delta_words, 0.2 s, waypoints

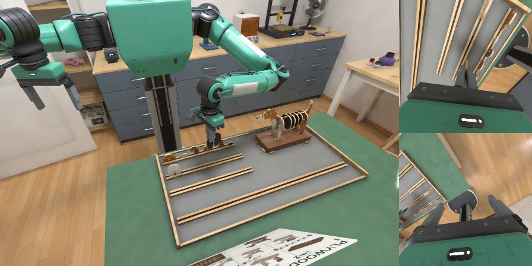R -427 297 503, 0 100 1, -100 0 7, 110. L 25 512 587, 0 100 -2, -53 1 85, 5. Base. Camera 687, -2 64 77, 100 3 0

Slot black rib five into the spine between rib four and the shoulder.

R right 0 L right 45 up 36 away 19 tipaway 1 ccw 11 close 5 B500500500
